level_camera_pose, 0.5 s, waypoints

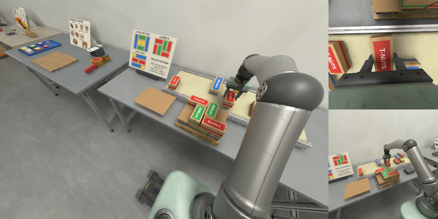R 417 486 499, 0 100 0, -89 0 45, 55. Base. Camera 550, 0 78 63, 100 0 0
R604622375500600500411500545055 B500500500

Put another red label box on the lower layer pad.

R583605337500600500414501551046
